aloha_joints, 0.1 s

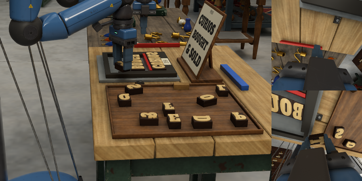R joints -14 -12 123 0 -111 -7, 344 -152 75, 0 -1 -100, 35 -94 1, 49. L joints 5 15 93 0 -108 -102, 520 250 82, 0 0 -100, -99 13 0, 0. Torso joints 739. Base. Camera 39 -1546 536, 23 90 -36, 97 -24 2
[0.080, 0.256, 1.629, 0.003, -1.885, -1.777, 0.00, -0.244, -0.209, 2.141, -0.008, -1.930, -0.120, 0.52, 0.739, 0.000, 0.000, 0.000]

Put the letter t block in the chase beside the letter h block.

[0.081, 0.256, 1.629, 0.004, -1.885, -1.778, 0.00, -0.400, -0.099, 2.037, 0.003, -1.933, -0.214, 0.41, 0.739, 0.000, 0.000, 0.000]
